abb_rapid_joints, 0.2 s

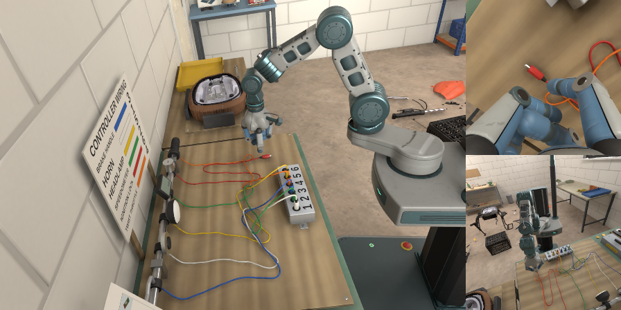R joints 35 -29 18 112 0 50 -17, 553 -131 63, 0 0 -100, 98 19 0, 0, tips 0 19 132, 20 0 157, 0 -19 97, -20 0 158. Torso joints 541. Base. Camera 439 866 790, 17 -78 -60, -98 -12 -12
MoveAbsJ [34.7,-29.2,18.2,111.7,0.4,50.2,-17.1], vmax, fine, tool0;
g_MoveTo 0.0;
Set_thumb [0.0,19.0,132.0];
Set_index [19.9,0.0,157.1];
Set_middle [0.0,-19.2,96.7];
Set_ring [-20.3,0.0,157.6];
Set_torso [540.8];
Set_base [0.0,0.0,0.0];

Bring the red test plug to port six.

MoveAbsJ [35.6,-30.1,19.5,114.7,0.4,45.9,-19.6], vmax, fine, tool0;
Set_thumb [0.0,25.1,126.4];
Set_index [20.7,0.0,156.8];
Set_middle [0.0,-23.4,96.9];
Set_ring [-19.9,0.0,156.8];
